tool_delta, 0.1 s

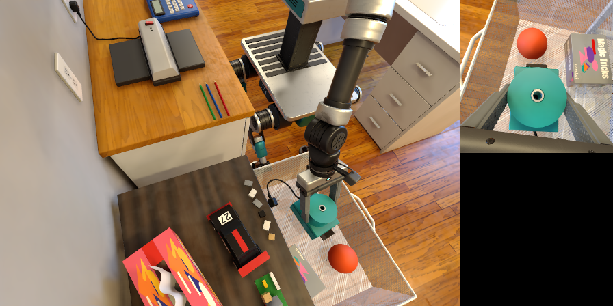R 282 694 194, 19 90 -40, -91 1 -41, 87. Camera 1421, 2 87 49, 100 -2 0

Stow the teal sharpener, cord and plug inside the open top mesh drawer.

R481501535500500501490
